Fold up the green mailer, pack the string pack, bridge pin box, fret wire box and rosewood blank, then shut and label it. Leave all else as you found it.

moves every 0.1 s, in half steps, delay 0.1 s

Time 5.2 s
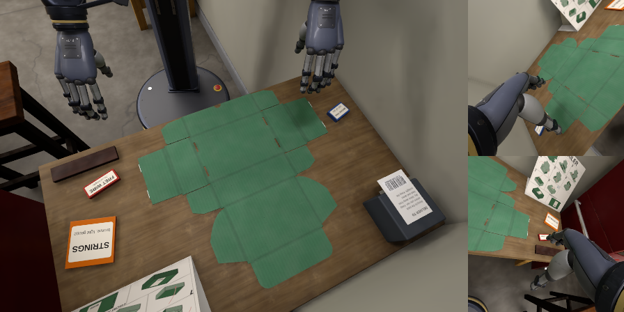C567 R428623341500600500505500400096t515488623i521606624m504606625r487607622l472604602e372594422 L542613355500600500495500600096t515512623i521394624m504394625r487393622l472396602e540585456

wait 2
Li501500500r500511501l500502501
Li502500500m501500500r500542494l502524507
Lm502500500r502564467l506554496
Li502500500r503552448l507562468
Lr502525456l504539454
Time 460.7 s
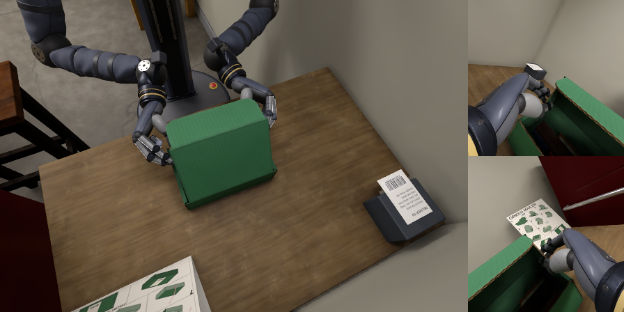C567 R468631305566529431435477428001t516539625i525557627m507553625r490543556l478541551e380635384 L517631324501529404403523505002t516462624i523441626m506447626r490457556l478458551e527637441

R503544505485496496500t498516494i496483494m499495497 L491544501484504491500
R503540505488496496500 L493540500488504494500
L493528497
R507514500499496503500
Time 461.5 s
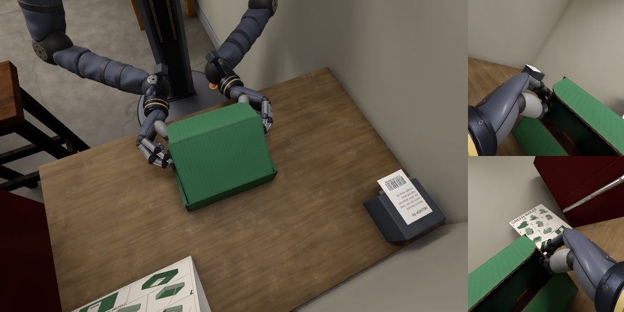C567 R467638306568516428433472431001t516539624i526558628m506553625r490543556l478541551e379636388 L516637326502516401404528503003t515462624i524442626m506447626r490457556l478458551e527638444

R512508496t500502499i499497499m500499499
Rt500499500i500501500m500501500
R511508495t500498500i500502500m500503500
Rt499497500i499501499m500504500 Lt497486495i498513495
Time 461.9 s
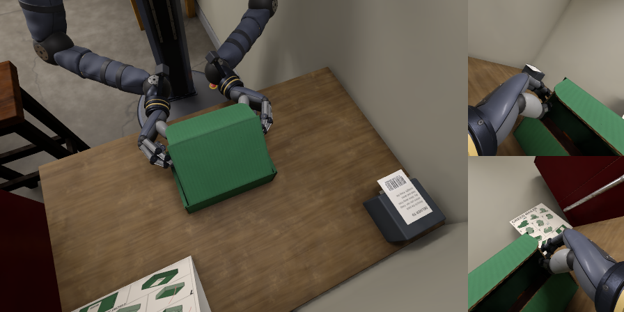C567 R468638306568517429434472430006t517537625i527562628m507553625r490543555l478541551e379636388 L516638326502516401404528503002t514461624i524442626m506447626r490457556l478458551e527638444

Rt499495500i499503499m500506501r500499501l500500501
Rt499487499i499509497m500513500r500497506l500499503
R503502501501498502500t499490500i499510497r500498505
R494498516503494505500i498507496r500498510l501498506
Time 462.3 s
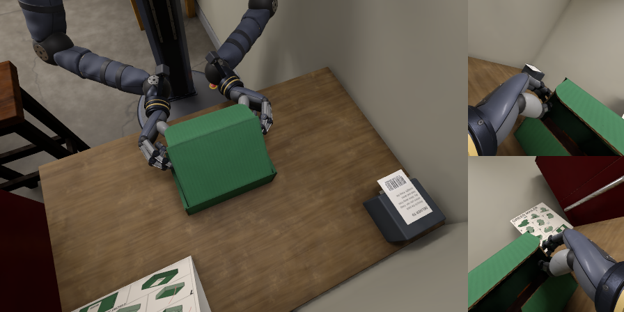C567 R469638307569517429435472430023t515529624i526569626m507563625r490542558l478541553e379636387 L516638326502516401404528503002t514462624i524443626m506447626r490457556l478458551e527638444

R481492532507492510500i497503497m500503500l501500504
R467482544511490516500i497499498r500500505l500500503
R459474546515486521500t500507500i499505501m500497501r500500502l500500503e425474501
R457466522521484524500t500506500i501505502m500496500e427460475 Lt499486495i497513495
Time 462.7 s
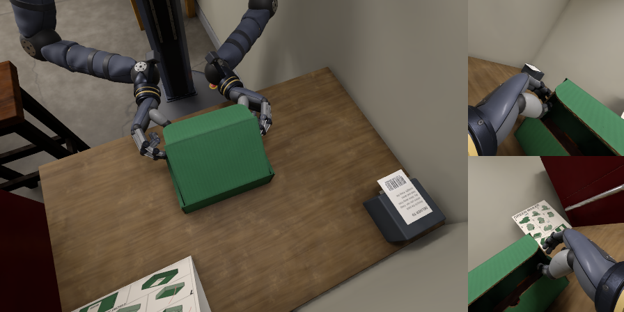C567 R464636315571528436442471423031t515525625i522574623m507568625r490541566l478540557e371635390 L516638325501516401404528504001t514462624i524443626m506447625r490457556l478458551e527638444

R463462492531484524500t500506500i501504502m500495500r500499500l501499502e440452452
R470458467539484524500t500505500i501501501m500494500e456442429
R475456457543482526500e469430412
R483458451539478524500t500503499i500498500m500499499r500500499e477424414
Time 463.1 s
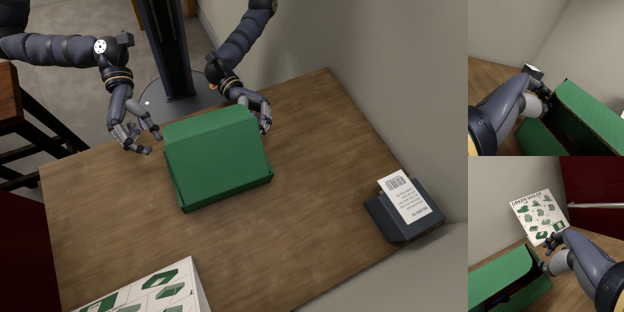C567 R456628313571554454457482412023t515532625i523579625m507562625r490540567l479539560e358625380 L516638325501517401404528504001t514462624i524443626m506448625r490457556l478458551e527638444

R498462451532470522500t500500499i500499500m500499500
R520468448524458517500t500501500i500491500m500499500
R542472444516446513500i500488500
R560476446508440509500i500488500
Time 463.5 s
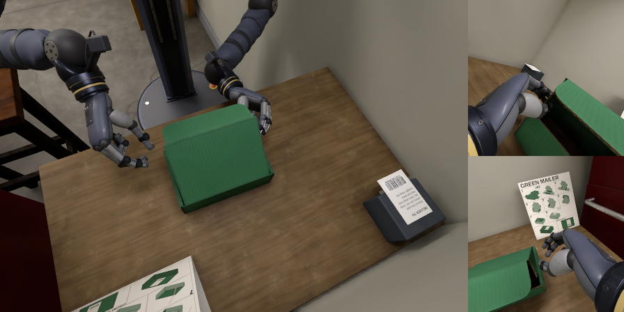C567 R458621303568572486483497401018t515534624i524574625m507560625r490540566l479539560e355609363 L516638325501517401404528504001t514462624i524443626m506448625r490457556l478458551e527638444

R574480449503442505500i500488500
R583488458501458502500t500506498i500499499m500497499l500500499
R587500471501478502500t500499500i500502500m500499500l500500499
R600520482i500498500l500501500
